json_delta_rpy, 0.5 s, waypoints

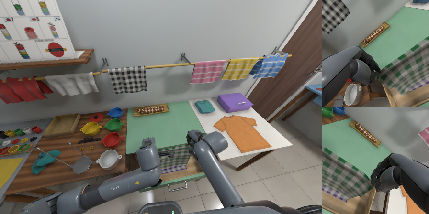R 407 -208 1008, -4 1 -100, 100 8 -4, 0, tips 17 44 121, 24 55 123, 6 53 123, -14 43 56. L 389 14 1004, -4 0 -100, -100 -9 4, 0, tips 17 -43 122, 24 -55 124, 6 -53 123, -14 -43 56. Base. Head -6 45. Camera 131 -8 1601, 71 -7 -70, -10 -100 0

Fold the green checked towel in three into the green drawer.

{"right": {"position": {"x": -9.6, "y": -0.1, "z": -7.5}, "rotation": {"roll": 0.1, "pitch": 0.4, "yaw": 0.1}, "thumb": {"thumb_x": 2.3, "thumb_y": 17.5, "thumb_z": -8.2}, "index": {"index_x": -1.0, "index_y": -9.6, "index_z": -4.0}, "middle": {"middle_x": 0.0, "middle_y": -8.0, "middle_z": -4.1}, "ring": {"ring_x": 0.2, "ring_y": -0.4, "ring_z": 0.5}}, "left": {"position": {"x": -9.1, "y": -0.2, "z": -7.1}, "rotation": {"roll": 0.0, "pitch": 0.5, "yaw": 0.0}, "thumb": {"thumb_x": 3.0, "thumb_y": -19.2, "thumb_z": -8.7}, "index": {"index_x": -1.0, "index_y": 11.5, "index_z": -4.7}, "middle": {"middle_x": 0.0, "middle_y": 6.8, "middle_z": -3.3}, "ring": {"ring_x": 0.2, "ring_y": 0.2, "ring_z": 0.4}}}
